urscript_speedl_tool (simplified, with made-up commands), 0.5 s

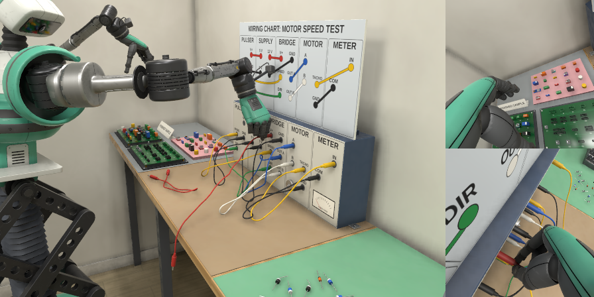R 117 333 1153, 5 91 41, 45 35 -82, 0, tips 13 40 123, 16 55 126, 7 44 65, -10 41 57, -21 40 52. L -322 156 1488, 1 100 0, -70 0 -71, 96, tips 15 12 123, 21 -106 124, 4 -106 125, -13 -107 122, -28 -104 102. Base. Camera 510, 0 31 95, 100 1 0

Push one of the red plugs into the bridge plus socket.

right: speedl(in_tool([0.009, -0.004, 0.002, 0.00, 0.00, -0.01]), a=5)
right: rq_move(255)
right: set_thumb([0.000, 0.000, 0.000])
right: set_index([0.000, 0.000, 0.000])
right: set_middle([0.000, 0.001, -0.003])
right: set_ring([-0.001, 0.002, -0.002])
right: set_little([-0.001, 0.002, -0.002])
left: speedl(in_tool([0.000, 0.000, 0.000, 0.00, 0.00, 0.00]), a=5)
left: rq_move(0)
left: set_thumb([0.000, 0.000, 0.000])
left: set_index([0.000, 0.000, 0.000])
left: set_middle([0.000, 0.000, 0.000])
left: set_ring([0.000, 0.000, 0.000])
left: set_little([0.000, 0.000, 0.000])
set_base([0.000, 0.000, 0.000])
